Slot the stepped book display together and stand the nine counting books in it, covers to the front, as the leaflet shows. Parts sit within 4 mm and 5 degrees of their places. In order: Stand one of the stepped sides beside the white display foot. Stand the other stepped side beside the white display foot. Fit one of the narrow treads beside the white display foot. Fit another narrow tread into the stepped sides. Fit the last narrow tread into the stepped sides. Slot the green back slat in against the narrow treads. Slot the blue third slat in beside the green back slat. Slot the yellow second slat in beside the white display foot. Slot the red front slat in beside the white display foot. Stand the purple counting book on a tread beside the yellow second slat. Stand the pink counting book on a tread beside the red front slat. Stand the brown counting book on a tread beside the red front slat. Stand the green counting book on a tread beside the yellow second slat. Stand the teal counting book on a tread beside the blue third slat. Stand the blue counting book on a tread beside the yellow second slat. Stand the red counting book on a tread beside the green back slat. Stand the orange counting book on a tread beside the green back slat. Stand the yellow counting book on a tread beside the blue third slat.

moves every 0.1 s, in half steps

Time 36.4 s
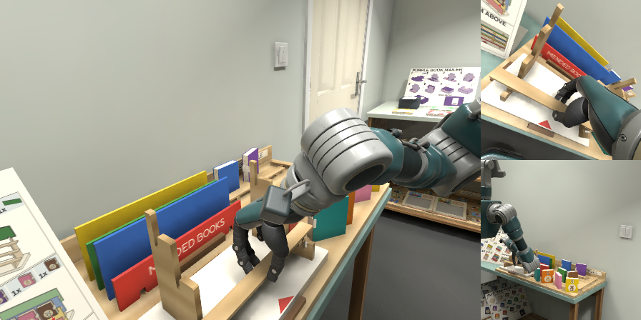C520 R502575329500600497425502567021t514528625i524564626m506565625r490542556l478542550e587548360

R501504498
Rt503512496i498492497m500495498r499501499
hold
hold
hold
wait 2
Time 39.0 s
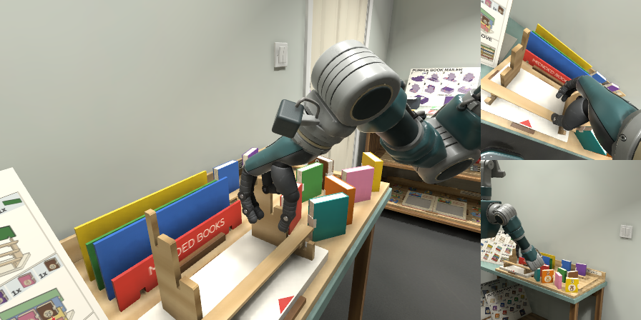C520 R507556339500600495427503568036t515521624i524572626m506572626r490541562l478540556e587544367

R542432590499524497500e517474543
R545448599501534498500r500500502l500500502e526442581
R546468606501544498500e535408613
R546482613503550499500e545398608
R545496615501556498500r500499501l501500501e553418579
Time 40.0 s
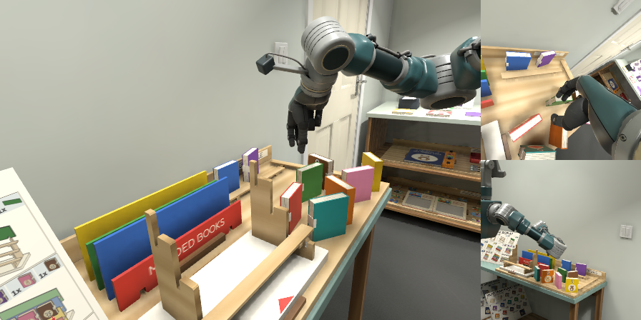C520 R530548397498600497503503600037t515521624i524573626m506573625r490540566l478539559e608517397

R544526612503544499500e539488505
R545528610503540499500e533488504
R543532609501536498500e526490504
R543532609501534498500e518490503
R543536608503530499500e512492503
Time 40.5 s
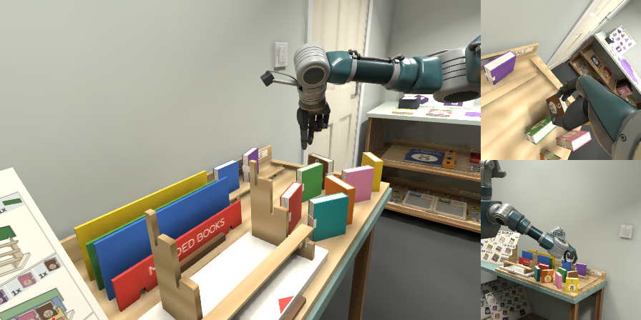C520 R542556427498600498538503592037t515521624i524573626m506573625r490540566l478539559e616514398

R542540607503526499500
R539548602503524499500
R536556594503522499500
R529566574503516499500
R520568553503510499500
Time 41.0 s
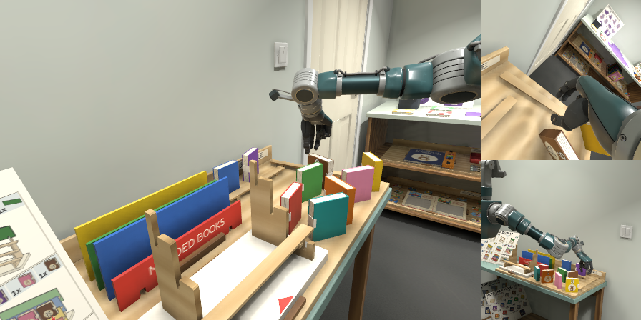C520 R552570453499600499557502582037t515521624i524573626m506573625r490540566l478539559e614515397

R510562530503506499500
R504552512
R500534500
R500518496
R500506496
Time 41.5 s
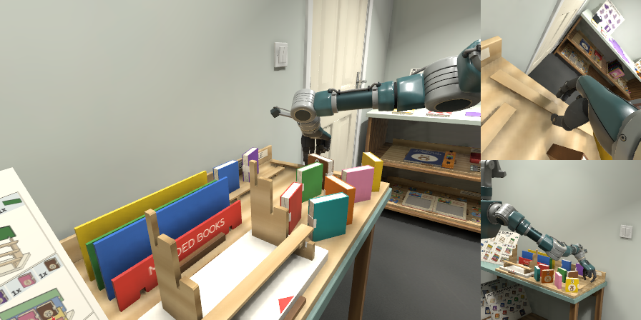C520 R554582458500600499559501581037t515521624i524573626m506573625r490540566l478539559e610519395

R500502496500500500500
hold
hold
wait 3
R499496497
hold
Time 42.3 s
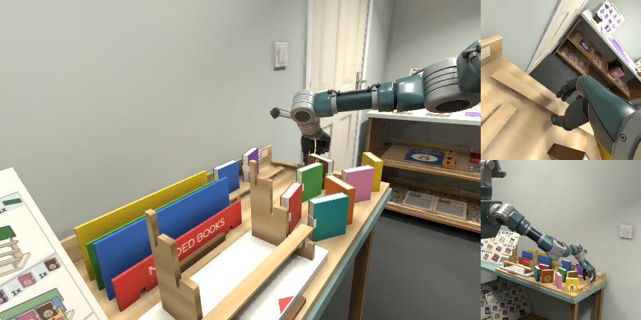C520 R553582458500600499559501581037t515521624i524573626m506573625r490540566l478539559e610519395

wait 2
R501500498
R498504499501500498500
R498506499
R496508499
R499510497t500505500i500494500m500495500
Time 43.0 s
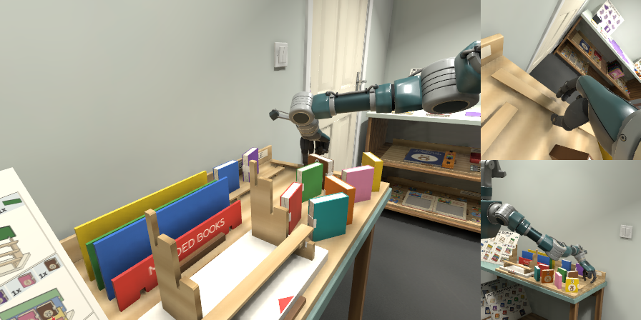C520 R553584458501600499559500580037t515521624i524573626m506573625r490540566l478539559e608519395

R499510497
R501510496i500494500m500495500e495498502
R501510496t500504500i500494500m500495500
R503506499t500504500i500494500m500495500
Rt500504500i500493500m500495500
